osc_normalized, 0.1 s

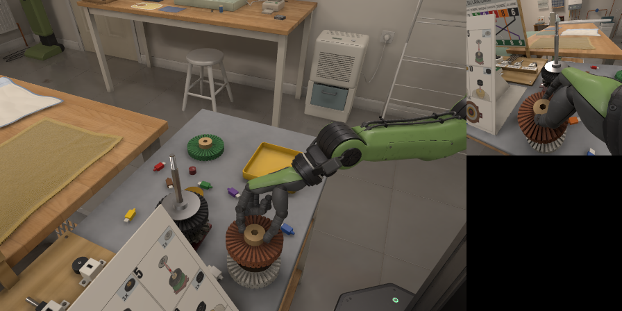R 493 -109 106, 38 48 -79, 81 -59 3, 21, tips 16 21 124, 15 70 125, 6 45 63, -11 43 56. Camera 604 251 594, -15 -76 -63, -98 21 -1

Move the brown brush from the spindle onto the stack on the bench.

[0.002, -0.001, -0.034, 0.000, 0.000, 0.000, 0.86, 0.000, 0.000, 0.000, 0.000, 0.000, 0.000, 0.000, 0.000, 0.000, 0.000, 0.000, 0.000]
